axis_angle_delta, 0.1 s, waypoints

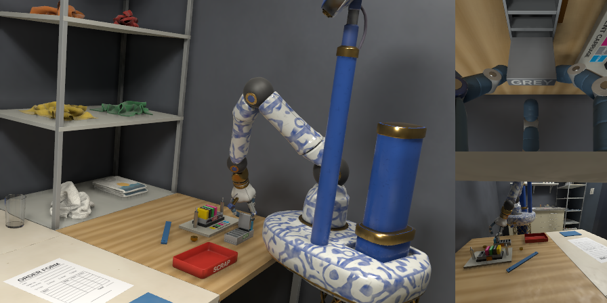R 451 -19 96, 17 -47 -87, 96 -9 25, 47, tips 0 -34 146, 30 18 147, -22 13 144. Base. Camera -920 1199 687, 77 -61 -19, -60 -79 10

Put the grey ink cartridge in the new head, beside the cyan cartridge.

position: 0.0 0.1 -0.5; rotation: 0.33 0.13 0.93 0.6; gripper: 3.2; thumb: 0.0 0.6 -0.2; index: -0.7 -1.0 -0.3; middle: -0.1 0.1 0.0
base: 0.1 0.0 0.0
